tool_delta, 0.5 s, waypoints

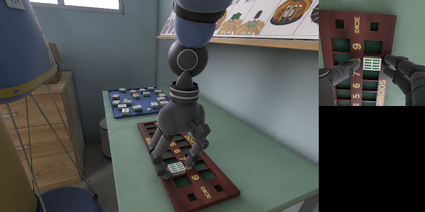R 57 300 320, 0 100 0, -94 0 -35, 51, tips 0 -37 177, 15 36 178, -15 36 178. Camera 1141, 1 40 92, 100 -3 0

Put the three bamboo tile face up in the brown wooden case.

R464493470500500487499t500500500i500500500m500500500
